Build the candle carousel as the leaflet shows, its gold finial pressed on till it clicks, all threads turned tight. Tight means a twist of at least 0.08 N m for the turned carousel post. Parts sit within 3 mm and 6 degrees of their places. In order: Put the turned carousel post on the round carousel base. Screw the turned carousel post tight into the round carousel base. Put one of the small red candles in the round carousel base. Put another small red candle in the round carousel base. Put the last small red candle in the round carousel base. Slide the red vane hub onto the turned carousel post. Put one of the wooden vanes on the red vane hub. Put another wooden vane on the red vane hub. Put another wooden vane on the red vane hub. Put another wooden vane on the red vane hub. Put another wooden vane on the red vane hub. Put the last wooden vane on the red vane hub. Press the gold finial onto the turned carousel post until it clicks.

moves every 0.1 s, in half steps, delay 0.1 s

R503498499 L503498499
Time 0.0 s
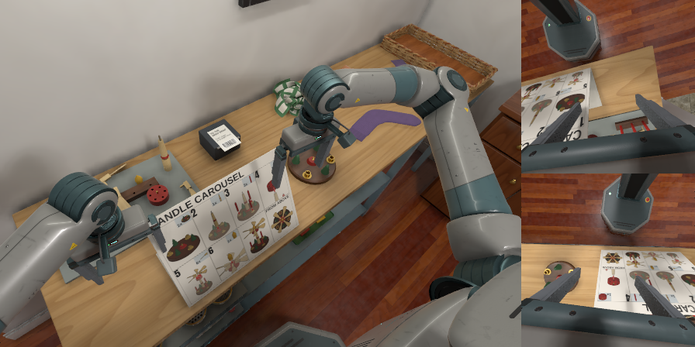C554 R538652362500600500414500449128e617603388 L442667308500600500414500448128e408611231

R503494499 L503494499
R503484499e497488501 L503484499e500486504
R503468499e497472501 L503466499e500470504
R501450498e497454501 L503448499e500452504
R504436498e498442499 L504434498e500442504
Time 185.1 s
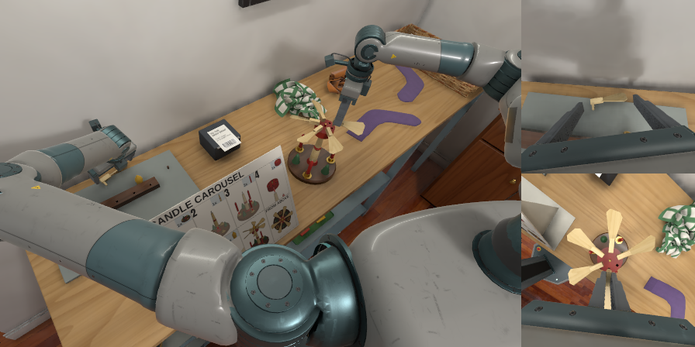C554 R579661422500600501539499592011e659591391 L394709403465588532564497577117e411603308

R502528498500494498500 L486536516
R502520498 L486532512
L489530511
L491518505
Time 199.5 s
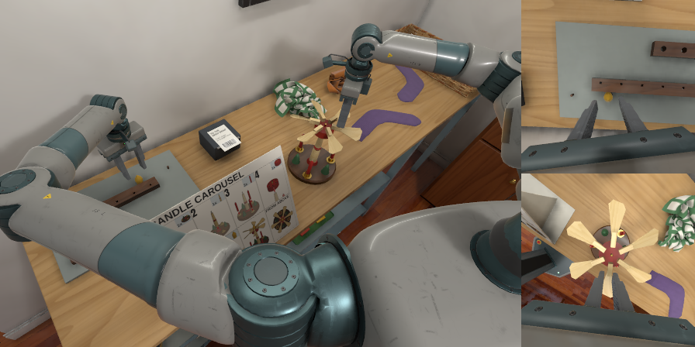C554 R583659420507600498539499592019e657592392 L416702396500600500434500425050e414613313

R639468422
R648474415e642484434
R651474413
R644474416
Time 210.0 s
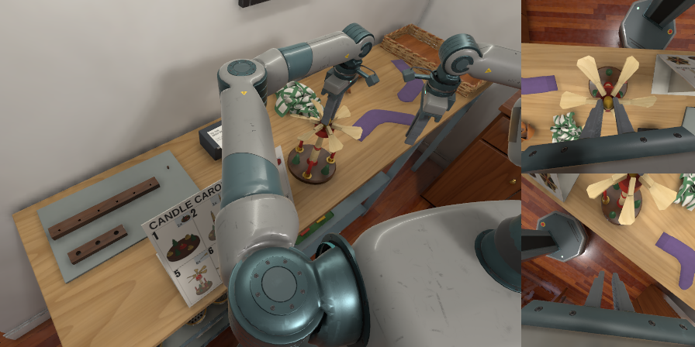C554 R625650396507600497539499592019e700587369 L571662425500600500434500425024e500599377

L499504496500506500500
L499500496
hold
hold
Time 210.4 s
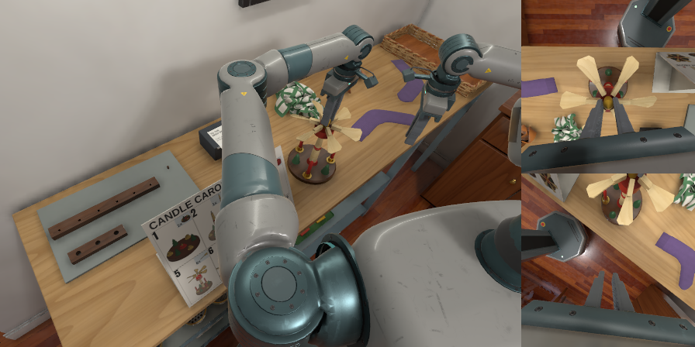C554 R625650396507600497539499592019e700587369 L571663425500600500432500427024e500599376

hold
L501498496
hold
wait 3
L501498496
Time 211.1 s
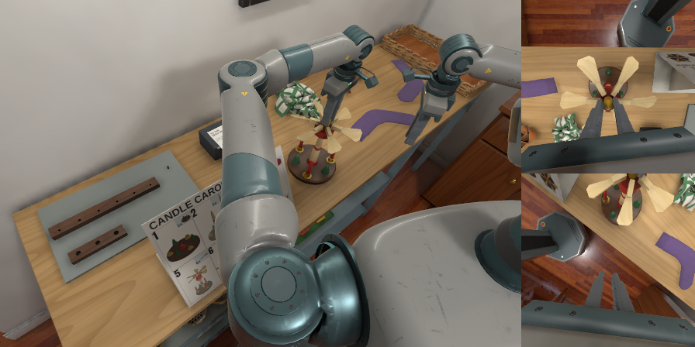C554 R625650396507600497539499592019e700587369 L571663425500600500431500427024e501599377

hold
hold
L501498496500500500519
hold
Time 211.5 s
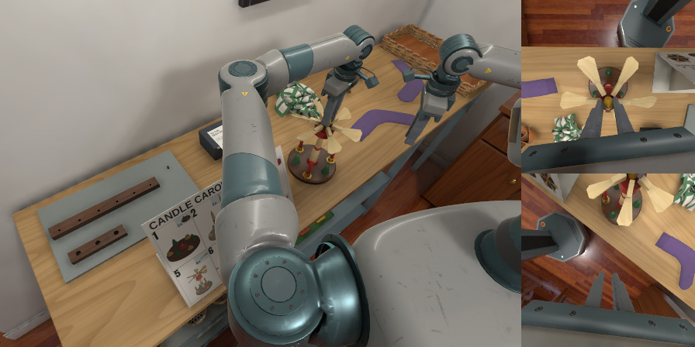C554 R625650396507600497539499592019e700587369 L571663425500600500431500427024e501599377

hold
hold
L496492497
L496474497
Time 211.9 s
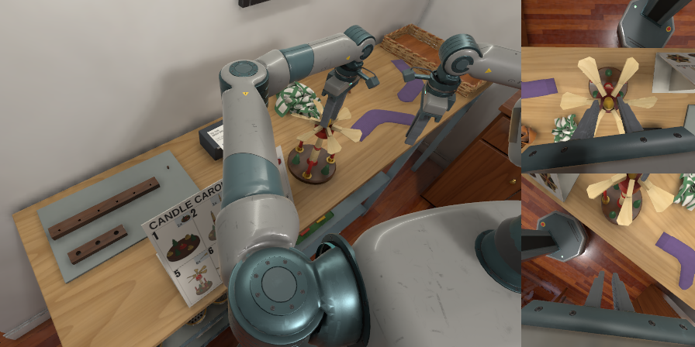C554 R625650396507600497539499592019e700587369 L572663425500600500431500427043e501599377

L496454497
L499432496
L495422493
L484420486
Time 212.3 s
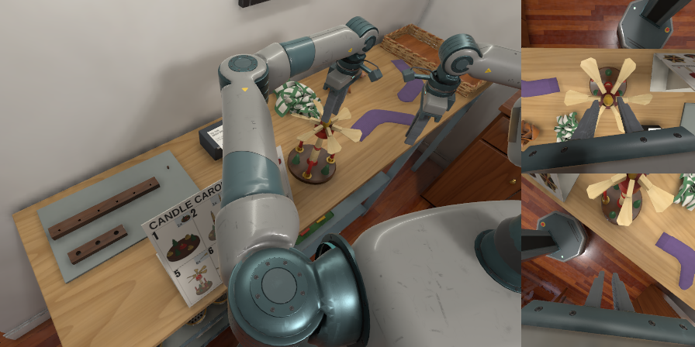C554 R625650396507600497539500592019e700587369 L572656425500600500431500427043e501596377

L465428473
L441448460
L422468447
L409482440
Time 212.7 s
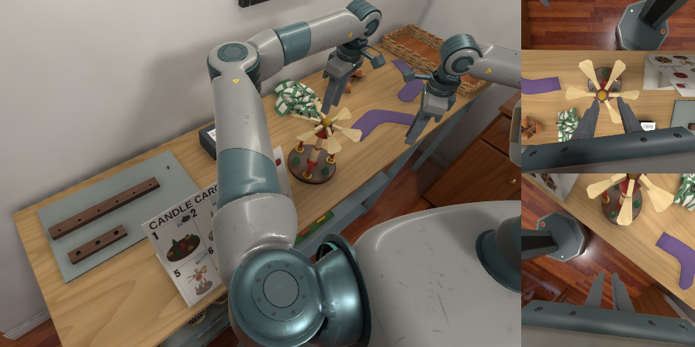C554 R625650396507600497539500592019e700587369 L566646421500600500431500427043e496590376

L408488435
L408490433
L412490436
L421492443
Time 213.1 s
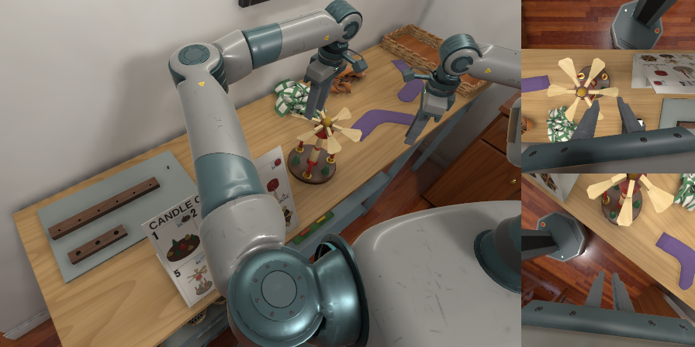C554 R625650396507600497539500592019e700587369 L552644412500600501431501427043e479589372

L436494453
L458496470
L478498483
hold
